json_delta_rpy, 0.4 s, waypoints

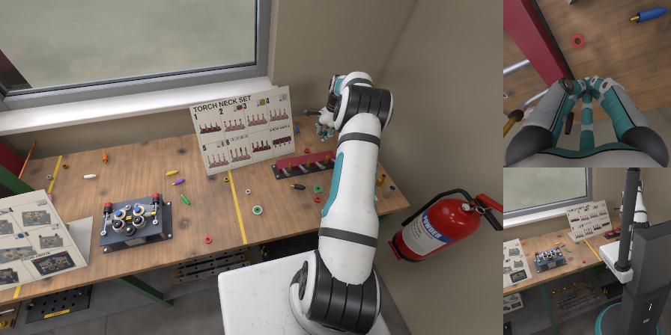R 677 -320 946, 0 0 -100, 29 -96 1, 4, tips 0 -9 147, 10 -3 147, 6 9 147, -6 8 147, -9 -3 148. Base. Camera 16 168 1703, 59 -14 -80, -23 -97 0

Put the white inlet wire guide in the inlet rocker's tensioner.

{"arm": {"position": {"x": -12.7, "y": -2.2, "z": 3.6}, "rotation": {"roll": 0.0, "pitch": 0.0, "yaw": 3.9}, "grip": 0.00, "thumb": {"thumb_x": 0.0, "thumb_y": 5.5, "thumb_z": -2.5}, "index": {"index_x": -8.5, "index_y": 3.0, "index_z": -5.0}, "middle": {"middle_x": -4.5, "middle_y": -6.5, "middle_z": -4.0}, "ring": {"ring_x": 5.9, "ring_y": -9.1, "ring_z": -6.0}, "little": {"little_x": 11.4, "little_y": 3.1, "little_z": -6.5}}, "base": {"forward": 0.0, "left": 0.1, "turn_left": 0.0}}
